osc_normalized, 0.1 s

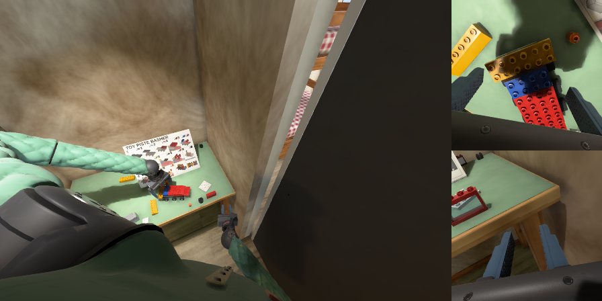R 504 210 -7, 82 47 -33, 48 -88 -5, 35. L 411 597 83, 3 -3 -100, 99 -11 4, 110. Base. Head 25 45. Camera 130 43 911, 64 30 -71, 42 -91 0

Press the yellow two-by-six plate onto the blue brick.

[0.000, 0.000, 0.000, 0.000, 0.000, 0.000, 0.37, 0.014, -0.029, -0.005, -0.006, -0.015, -0.207, -1.00, 0.000, 0.000, 0.000, 0.000, 0.000]
